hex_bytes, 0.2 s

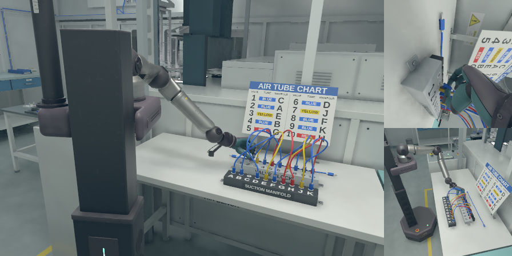R 306 492 1165, 77 53 -36, 43 0 90, 0, tips 18 36 106, 19 57 108, 7 45 63, -10 42 56, -22 42 51. Base. Camera 554, 1 29 96, 100 -2 0

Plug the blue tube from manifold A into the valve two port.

8207FB7E67FA85B809FFF800800800800800800800800800800800800800800800800800800
